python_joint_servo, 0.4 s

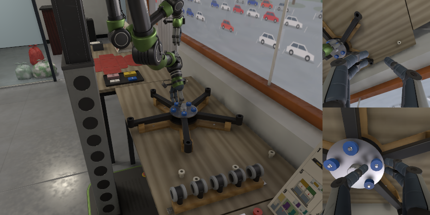R joints -53 11 62 -26 -104 -42, 346 49 101, -1 0 -100, -9 100 0, 36, tips 0 -27 145, 12 26 146, -12 26 147. L joints 4 -4 125 -30 -92 -138, 449 299 361, 0 0 -100, 58 81 0, 36, tips 0 27 145, 12 -25 146, -12 -26 146. Torso joints 797. Base. Camera -85 -1026 740, 26 83 -50, 95 -32 -3
right.servo_j([-0.917, 0.194, 1.090, -0.457, -1.809, -0.729])
right.gripper.move(0.036)
right.move_thumb(0.000, -0.027, 0.145)
right.move_index(0.012, 0.026, 0.146)
right.move_middle(-0.012, 0.026, 0.147)
left.servo_j([0.063, -0.066, 2.177, -0.519, -1.613, -2.411])
left.gripper.move(0.036)
left.move_thumb(0.000, 0.027, 0.145)
left.move_index(0.012, -0.025, 0.146)
left.move_middle(-0.012, -0.026, 0.146)
torso.move(0.797)
base.move(0.000, 0.000, 0.000)

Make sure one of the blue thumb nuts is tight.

right.servo_j([-0.942, 0.165, 1.113, -0.544, -1.717, -0.892])
right.gripper.move(0.037)
left.move_index(0.012, -0.026, 0.146)
